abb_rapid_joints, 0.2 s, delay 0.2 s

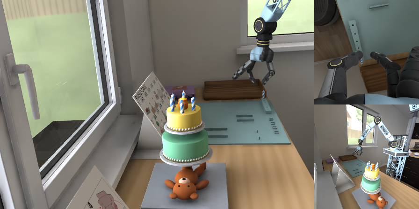R joints 19 37 -5 109 12 30 -42, 661 -241 939, 9 2 -100, 98 15 9, 20, tips 0 -23 176, 30 123 159, 0 21 178, -30 125 157. Torso joints 557. Camera 235 1447 1398, 51 -81 -31, -86 -51 -9
MoveAbsJ [18.8,36.7,-5.4,109.2,12.1,30.5,-42.0], vmax, fine, tool0;
g_MoveTo 20.0;
Set_thumb [0.0,-22.6,175.8];
Set_index [30.3,122.8,158.7];
Set_middle [0.0,20.7,178.4];
Set_ring [-30.3,124.9,156.7];
Set_torso [556.5];

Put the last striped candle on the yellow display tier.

MoveAbsJ [29.9,42.5,-1.1,102.1,8.6,32.2,-57.3], vmax, fine, tool0;
g_MoveTo 19.8;
Set_thumb [0.0,-22.4,175.7];
Set_index [30.3,125.3,156.4];
Set_middle [0.0,21.4,178.3];
Set_ring [-30.3,125.6,156.0];
